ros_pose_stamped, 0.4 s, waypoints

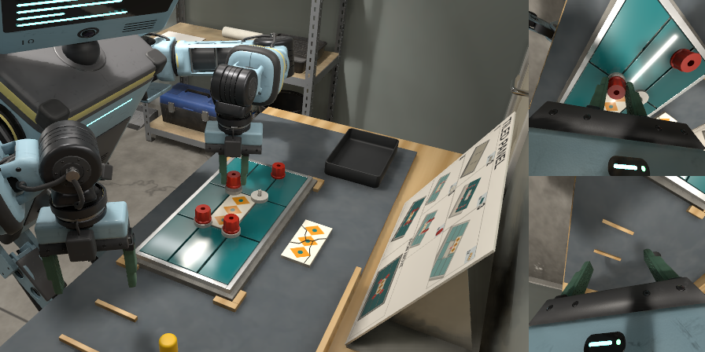R 441 -345 123, 1 0 -100, 82 58 1, 90. L 447 57 65, 0 0 -100, 91 42 0, 30. Base. Camera 873 -727 666, -34 76 -55, 90 44 4
right_pose: {position: {x: 0.4414, y: -0.3449, z: 0.1225}, orientation: {x: 0.459, y: 0.888, z: 0.002, w: 0.002}}
right_gripper: {position: 0.0905}
left_pose: {position: {x: 0.4469, y: 0.0574, z: 0.0653}, orientation: {x: -0.538, y: -0.843, z: 0.000, w: 0.002}}
left_gripper: {position: 0.0297}
base: {forward: 0.0000, left: 0.0000, turn_left: 0.000}

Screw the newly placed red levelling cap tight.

right_pose: {position: {x: 0.4415, y: -0.3445, z: 0.1229}, orientation: {x: 0.459, y: 0.889, z: 0.000, w: 0.001}}
left_pose: {position: {x: 0.4487, y: 0.0592, z: 0.0658}, orientation: {x: -0.538, y: -0.843, z: 0.001, w: 0.001}}
left_gripper: {position: 0.0447}
base: {forward: 0.0000, left: 0.0008, turn_left: 0.000}
